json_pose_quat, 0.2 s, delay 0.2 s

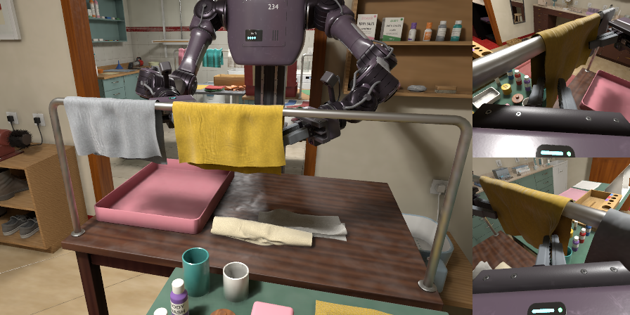R 722 -74 313, 70 63 -34, 67 -74 0, 2. L 724 130 304, 52 -80 -29, -84 -55 0, 22. Base. Camera 1380 200 510, -91 -22 -35, -24 97 0
{"right": {"position": [0.722, -0.074, 0.313], "rotation": [0.206, -0.764, -0.294, -0.537], "gripper": 0.002}, "left": {"position": [0.724, 0.130, 0.304], "rotation": [0.282, 0.708, -0.383, 0.523], "gripper": 0.022}, "base": [0.000, 0.000, 0.000]}

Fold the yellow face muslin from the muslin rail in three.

{"right": {"rotation": [0.206, -0.763, -0.294, -0.538], "gripper": 0.000}, "left": {"position": [0.727, 0.131, 0.304], "gripper": 0.011}}
